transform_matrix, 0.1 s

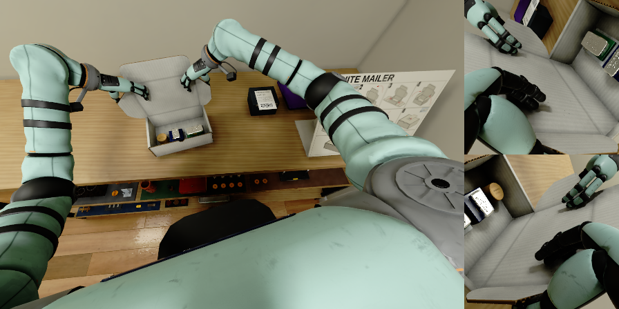R 585 -51 1028, 33 0 -94, 5 100 2, 50, tips 12 10 105, 18 71 106, 5 75 105. L 580 170 1029, 33 0 -94, -8 100 -2, 65, tips 11 0 104, 18 -78 105, 5 -77 105. Base. Head -17 58. Camera 94 -20 1413, 44 -16 -88, -29 -96 2
right matrix: -0.944 0.050 0.328 0.585 0.053 0.999 0.002 -0.051 -0.327 0.019 -0.945 1.028; gripper: 0.050; thumb: 0.012 0.010 0.105; index: 0.018 0.071 0.106; middle: 0.005 0.075 0.105
left matrix: -0.941 -0.079 0.328 0.580 -0.082 0.997 0.005 0.170 -0.328 -0.022 -0.945 1.029; gripper: 0.065; thumb: 0.011 0.000 0.104; index: 0.018 -0.078 0.105; middle: 0.005 -0.077 0.105
base: 0.000 0.000 0.000
head: -0.300 1.018

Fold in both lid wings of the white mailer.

right matrix: -0.925 0.197 0.326 0.579 0.210 0.978 0.006 -0.045 -0.318 0.074 -0.945 1.031; gripper: 0.047; thumb: 0.013 0.011 0.105; index: 0.018 0.071 0.105; middle: 0.003 0.071 0.105
left matrix: -0.915 -0.234 0.328 0.575 -0.246 0.969 0.004 0.163 -0.319 -0.077 -0.945 1.031; thumb: 0.015 -0.001 0.105; middle: 0.003 -0.078 0.105
